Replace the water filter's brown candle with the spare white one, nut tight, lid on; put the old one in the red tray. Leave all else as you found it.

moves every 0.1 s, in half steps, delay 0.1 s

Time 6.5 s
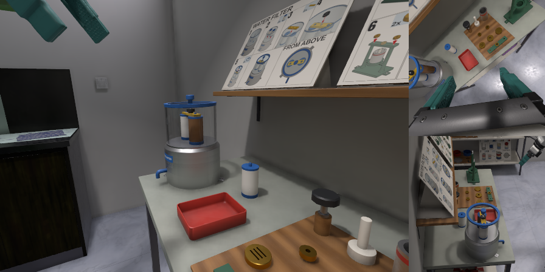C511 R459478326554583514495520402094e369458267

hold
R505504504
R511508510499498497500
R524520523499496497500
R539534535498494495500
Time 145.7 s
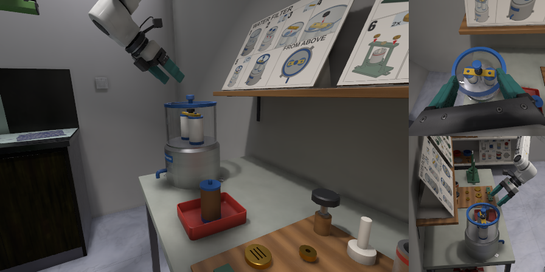C511 R474486418558564550565500424090e453417313

R471470477
R483482485e485500480
R492492494e495510487
hold
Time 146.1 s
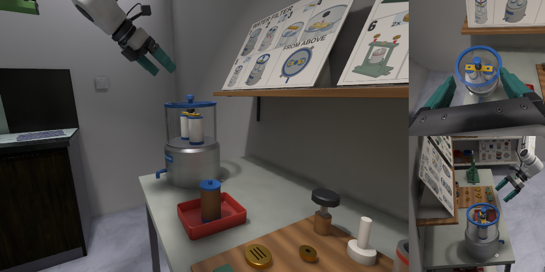C511 R470481414558564550565500424094e449416309

R500498500
hold
hold
hold
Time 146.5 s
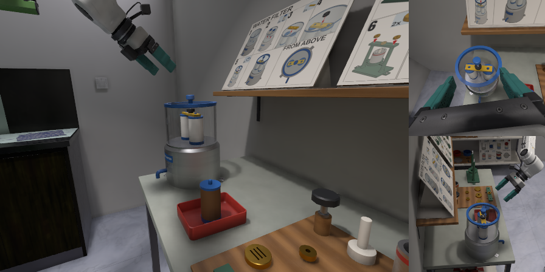C511 R470481414558564550565500424094e449415308

hold
hold
hold
hold
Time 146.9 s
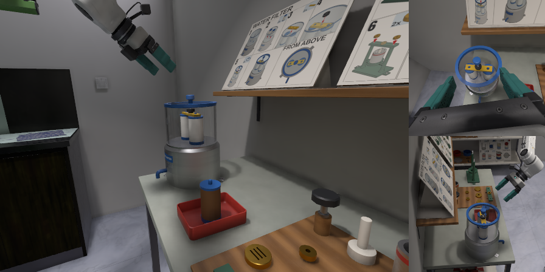C511 R470481414558564550565500424094e449415308

done
